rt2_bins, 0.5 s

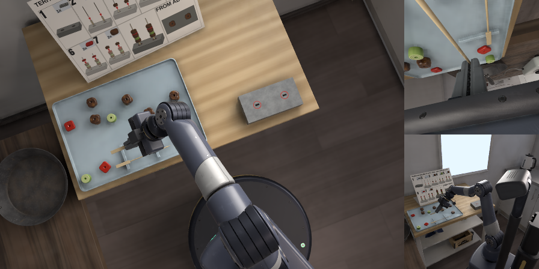R 571 72 902, 23 65 -72, -95 31 -2, 2. Base. Camera 360 -41 1869, 10 -7 -99, -66 -75 -1

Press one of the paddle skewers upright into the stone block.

0 103 73 153 78 109 168 246 128 128 128
